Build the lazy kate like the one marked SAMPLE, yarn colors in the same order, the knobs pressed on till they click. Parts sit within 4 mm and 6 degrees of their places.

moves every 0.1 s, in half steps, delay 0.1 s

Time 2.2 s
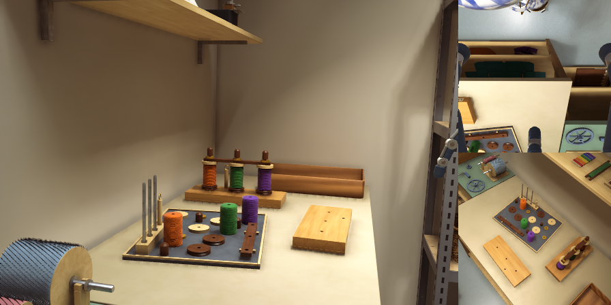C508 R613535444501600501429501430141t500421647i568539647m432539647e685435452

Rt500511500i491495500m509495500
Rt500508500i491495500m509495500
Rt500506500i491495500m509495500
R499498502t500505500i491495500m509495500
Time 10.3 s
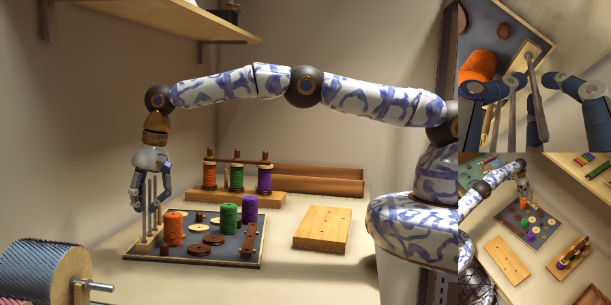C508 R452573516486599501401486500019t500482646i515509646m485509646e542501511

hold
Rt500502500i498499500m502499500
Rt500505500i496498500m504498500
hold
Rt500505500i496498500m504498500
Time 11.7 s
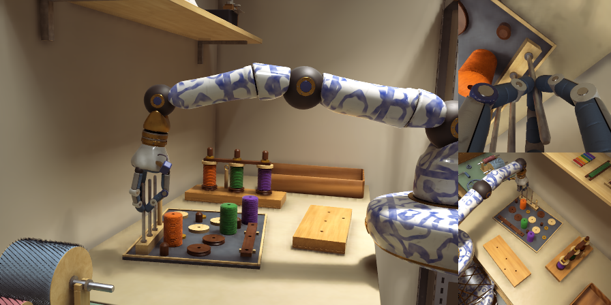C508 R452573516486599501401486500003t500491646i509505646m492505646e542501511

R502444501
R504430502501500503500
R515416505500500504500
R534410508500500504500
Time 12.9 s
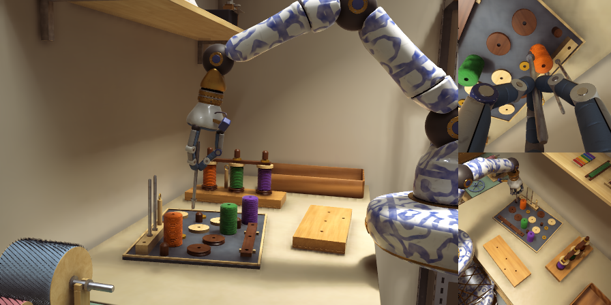C508 R485549524483599501401483500003t500491646i509505646m492505646e570455515

R606518527499500493500
R604518526499500493500
R604518526
R604516526501500494500
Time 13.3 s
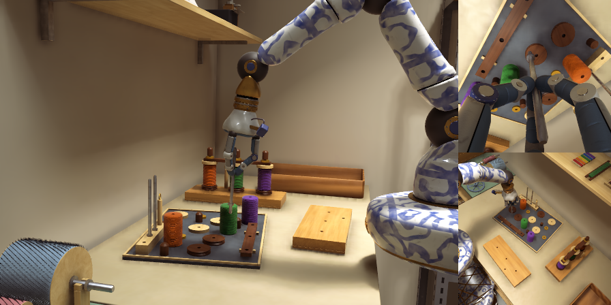C508 R507553530486599501401486500003t500491646i509505646m492505646e583446516

R604516526501500494500
R602516525499500493500
R602516525m515493491
R604516526501500494500
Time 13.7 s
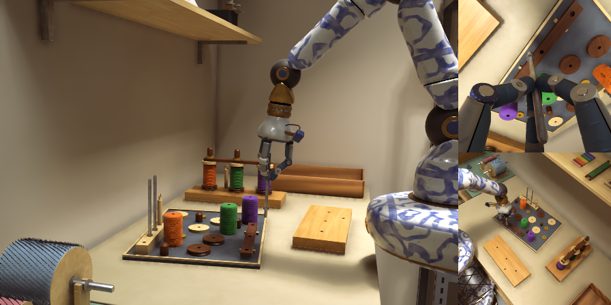C508 R532557536489599501401489500003t500491646i508505646m492505646e598440516

R602516525
R600516526501500494500
R588514523
R574512520500502496500
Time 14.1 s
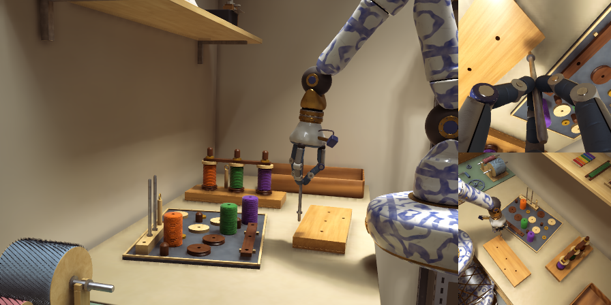C508 R551560540491600501400491500003t500491646i509505646m492505646e606438515

R553508513
R534506508
R515502505
R505500502
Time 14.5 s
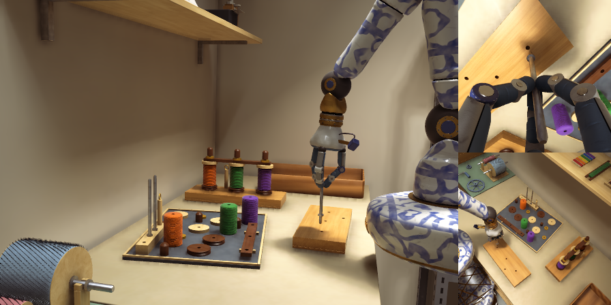C508 R563562543493600501400493501003t500491646i509505646m492505646e611437514

hold
hold
R499512502
R501524503497498503500
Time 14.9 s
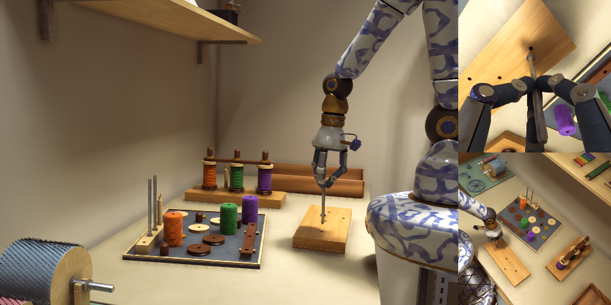C508 R564562544493600501400493501003t500491646i509505646m492505646e611436514

R502526501
R503520499499500502500
R501514498
R500512500
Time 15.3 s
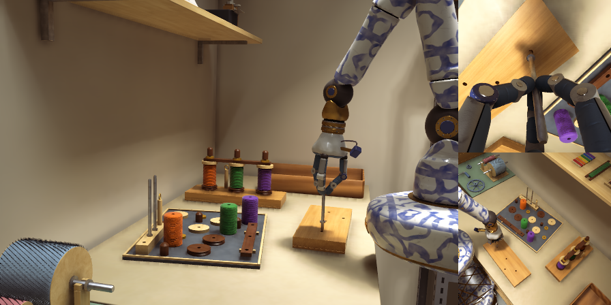C508 R564567544492600499400492500003t500491646i509505646m492505646e607438517

R499508502
hold
hold
hold
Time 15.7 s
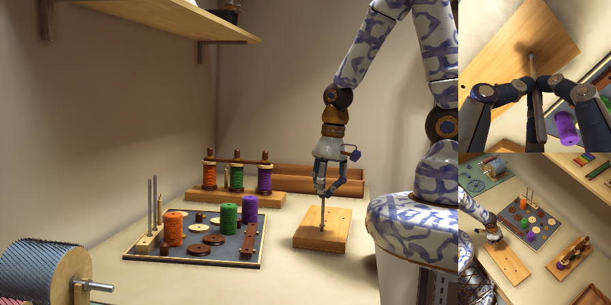C508 R564569544492600499400492500003t500491646i509505646m492505646e606438518

R500508500
R500518500
R500520500
R500514500
R500508500
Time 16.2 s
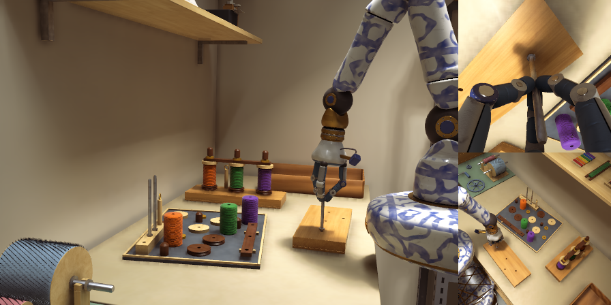C508 R564572544492600499400492500003t500491646i509505646m492505646e603439520

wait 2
Rt500508496i488494493m511494494
Rt500503499i496498498m504498498
Rt500499500i501500500m499500500
Rt500499500i501501500m499501500
Rt500498500i501501500m499501500
Rt500498500i502501500m498501500
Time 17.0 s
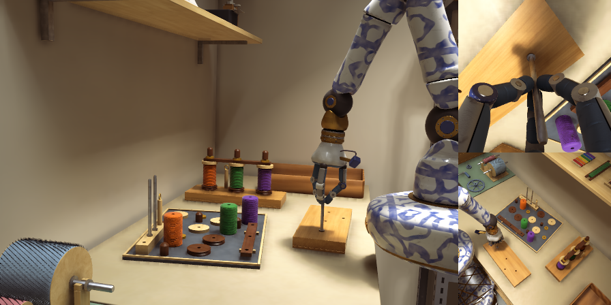C508 R564573544492600499400492500006t500490646i510506646m490506646e603439521

Rt500493500i505503500m495503500
Ri505503500m495503500
hold
hold
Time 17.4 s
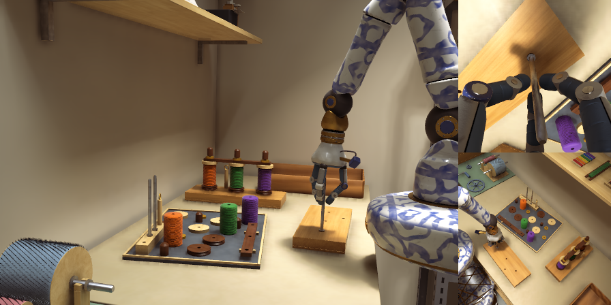C508 R564573544492600499400492500015t500485646i514508646m487508646e602439521

R500496500t500499500
R501478498
R501454498
R503426499
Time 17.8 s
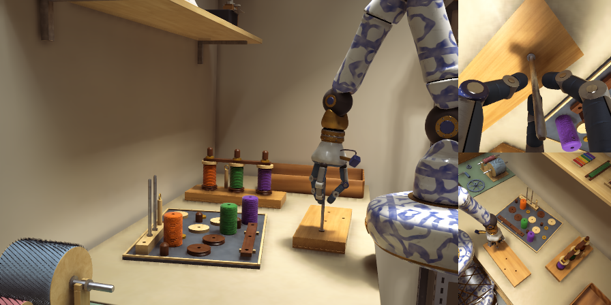C508 R564571544492600499400492500020t500483646i516509646m485509646e604439519

R500404500
R494394499
R484394497
R459404493499500502500
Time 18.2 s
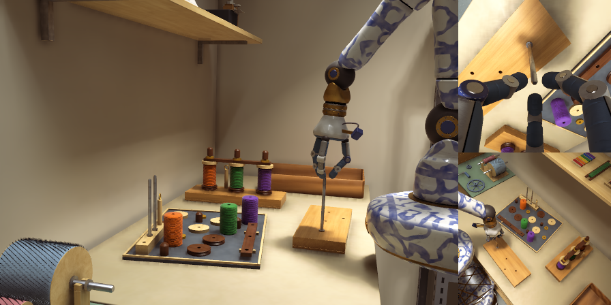C508 R564553544491600500400491500020t500482646i516509646m485509646e618435509

R435422489
R412454487
R395482485
R391504485499500502500
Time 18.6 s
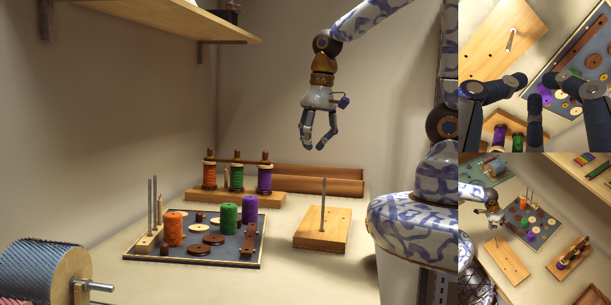C508 R552537542491600500400491500020t500482646i516509646m485509646e620435507

R390516482500500504500
R390520482
R389522484500500504500
R391522485
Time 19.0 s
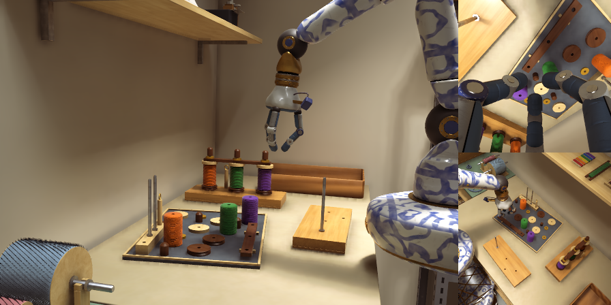C508 R529539539490600500400490501020t500482646i516509646m485509646e603438514

R392522483500500504500
R390520482
R389522484502500505500
R391522485
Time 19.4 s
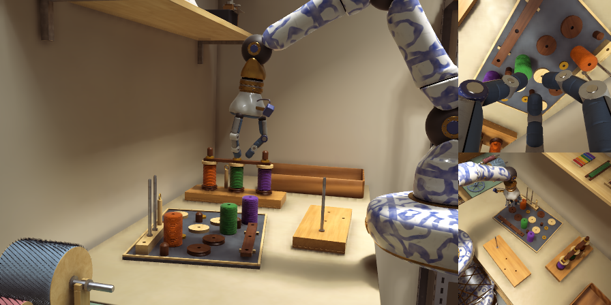C508 R506543535489599500401489500020t500482646i516509646m485509646e585446519

R391522485
R390522482500498504500
R390522482
R392522483502500505500
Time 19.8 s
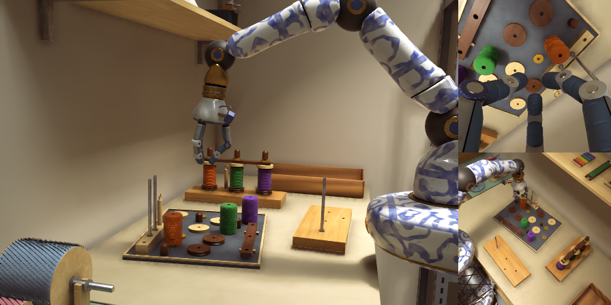C508 R484547532488599501401488500020t500482646i516509646m485509646e568458520

R394522484
R404520484500500504500
R420516489500500504500
R442512492
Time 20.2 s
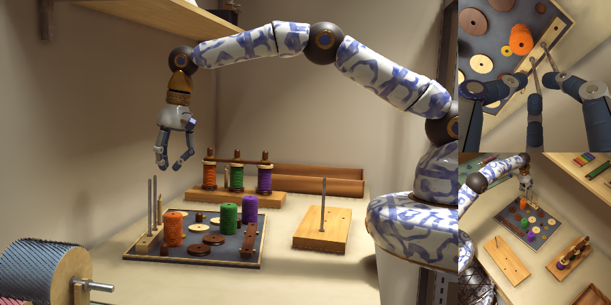C508 R462551529486599502401486500020t500482646i516509646m485509646e551479518

R463510495
R481506498
hold
hold
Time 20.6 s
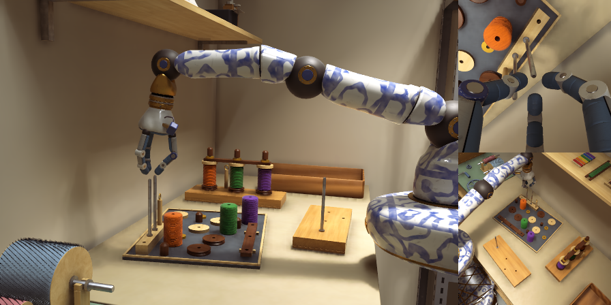C508 R453553528485599502401485500020t500482646i516509646m485509646e544496516

hold
R500516500
R500534500
R500554500
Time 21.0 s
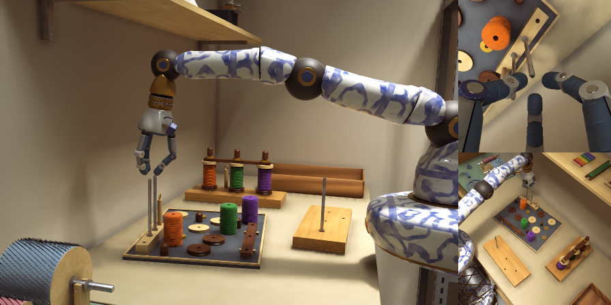C508 R453554527485599502401485500020t500482646i516509646m485509646e544496516

R498566499499500497500
R498566499
R498560499499500497500
R500542500
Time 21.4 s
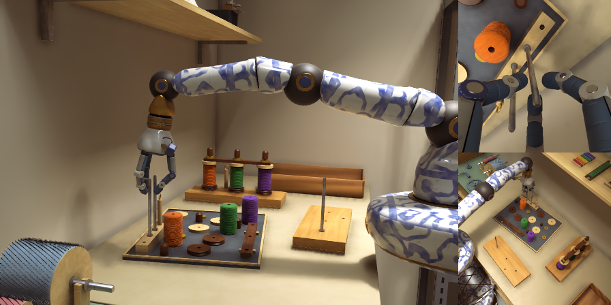C508 R453567527486599502401486500020t500482646i516509646m485509646e543500517

R500528500
R500512500
hold
hold
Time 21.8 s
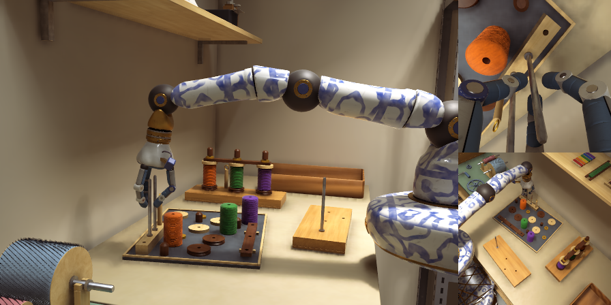C508 R453573527487599501401487500020t500482646i516509646m485509646e542503517

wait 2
Rt500504500i496498500m503498500
hold
Ri496498500m503498500
Rt500504500i496498500m504498500
